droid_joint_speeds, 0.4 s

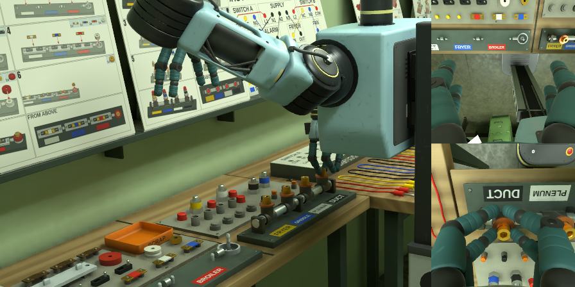R joints 87 82 -108 124 82 -77 -48, 341 -326 88, -10 0 -99, -1 100 0, 2, tips 19 -12 129, 19 7 128, -19 16 130, -19 -15 130. L joints 142 56 -110 118 -54 98 -30, 359 202 388, 0 0 -100, 0 -100 0, 112, tips 19 66 131, 19 -66 131, -19 -66 131, -19 66 131. Torso joints 735. Base. Camera -544 1279 597, 60 -77 -23, -79 -60 -5

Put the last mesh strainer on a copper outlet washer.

[0.00, 0.00, 0.00, 0.00, 0.00, 0.00, 0.00, 0.79, 0.000, -0.021, 0.006, 0.000, 0.030, 0.007, 0.000, 0.028, 0.006, 0.000, -0.035, 0.010, 0.00, 0.00, 0.00, 0.00, 0.00, 0.00, 0.00, 0.00, 0.000, 0.000, 0.000, 0.000, 0.000, 0.000, 0.000, 0.000, 0.000, 0.000, 0.000, 0.000, 0.000, 0.000, 0.000, 0.000]
